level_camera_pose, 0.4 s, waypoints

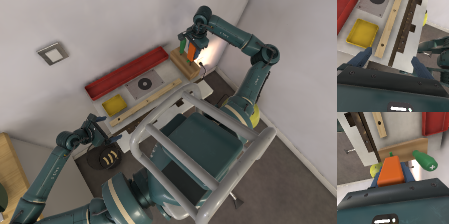R 158 711 603, 0 100 0, -58 0 81, 42. L -231 793 226, 48 75 45, 69 0 -73, 110. Base. Camera 884, 4 93 36, 100 -4 0
R539678401500600500442500581042 L442698306548575545569500427110 B500500500

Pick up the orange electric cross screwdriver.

R539663401500600500442500581032 L443698306549574546569500428110
